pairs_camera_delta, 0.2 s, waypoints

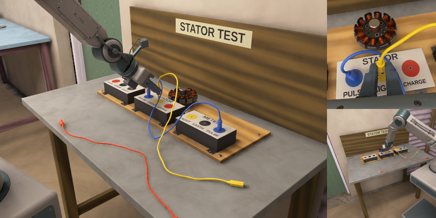R -26 -65 1054, 60 46 65, 56 33 -76, 11. Base. Camera 491, -2 -90 -43

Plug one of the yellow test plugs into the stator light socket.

position x=-1 y=+5 z=+2 rotation rx=+0.6 ry=-0.8 rz=-0.8 grip=-11 | base forward=+0 left=+0 turn_left=+0.0
